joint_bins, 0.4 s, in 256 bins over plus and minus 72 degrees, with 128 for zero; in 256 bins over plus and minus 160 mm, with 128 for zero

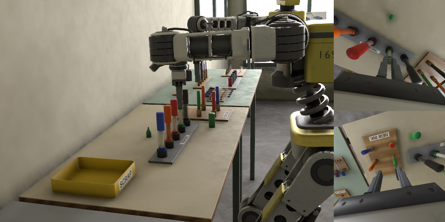R joints 86 69 -82 123 -89 95 -125, 358 -273 162, 0 0 -100, 2 100 0, 40. L joints 89 4 -94 90 -92 86 100, 388 -61 117, 0 0 -100, 25 -97 0, 12. Torso joints 380. Base. Camera 73 1201 464, 27 -92 -28, -96 -26 -5

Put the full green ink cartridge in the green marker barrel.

128 128 128 129 128 128 128 92 132 128 131 129 132 132 127 0 128 128 128 128
